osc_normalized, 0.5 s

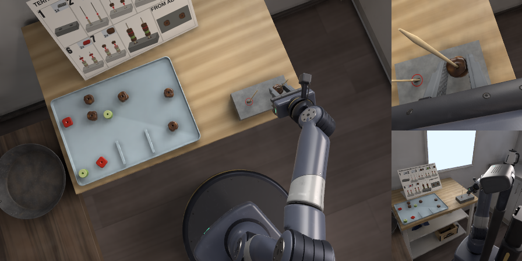R 383 -382 899, 58 -22 -79, -36 -93 0, 31. Base. Camera 360 -41 1869, 10 -7 -99, -66 -75 -1

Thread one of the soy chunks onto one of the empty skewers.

[0.000, -0.001, -0.011, -0.006, -0.007, -0.002, 0.18, 0.000, 0.000, 0.000]
